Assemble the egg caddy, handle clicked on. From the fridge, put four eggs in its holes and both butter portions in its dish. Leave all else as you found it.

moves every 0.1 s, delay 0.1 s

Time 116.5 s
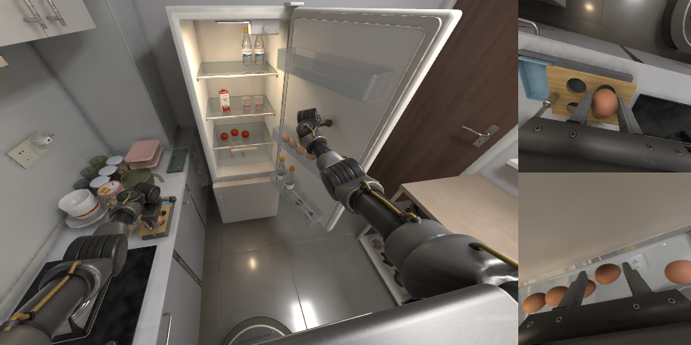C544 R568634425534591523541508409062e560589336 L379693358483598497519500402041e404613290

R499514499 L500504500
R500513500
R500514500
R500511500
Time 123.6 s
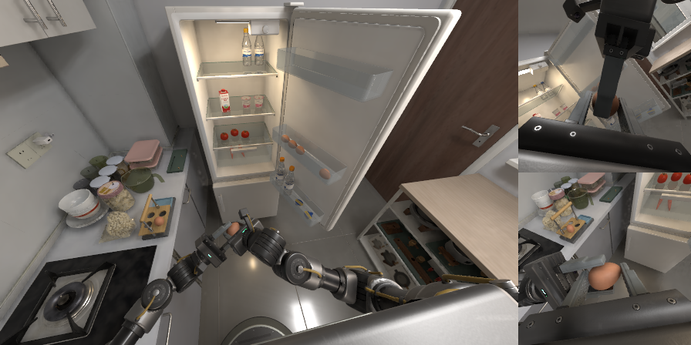C544 R477649328443562555567495574055e577645279 L480648328573477565554578467042e409646224

L499499500500500500497
hold
L500499500500500500497
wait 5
B501500500
B510500500
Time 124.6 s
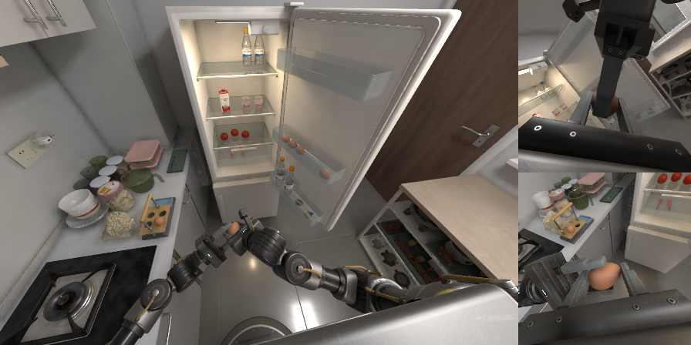C544 R477649328443562555567496574055e577645279 L480648328573477565554578467041e409646224

B525500500
L499501503 B540500500
R499504506 L498502507 B548500501
B545500501
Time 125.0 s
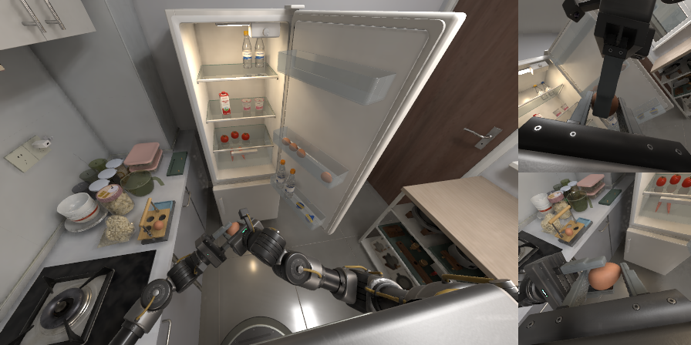C544 R477649329443561555567495574055e576645281 L480648328573477565554578468041e408646226

B535500500
B517500500
hold
hold
